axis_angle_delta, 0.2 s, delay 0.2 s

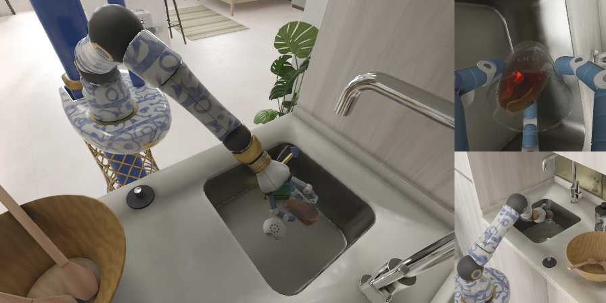R 721 220 182, 78 25 -57, 54 -73 42, 61, tips 0 -39 146, 34 19 146, -33 19 146. Camera 820 -145 710, -51 47 -72, 66 75 3

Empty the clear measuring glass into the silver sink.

position: -0.3 -0.1 0.4; rotation: 0.39 -0.92 0.02 11.8; gripper: 4.6; thumb: 0.0 1.4 -0.4; index: -1.6 -1.1 -0.5; middle: 1.6 -1.0 -0.5
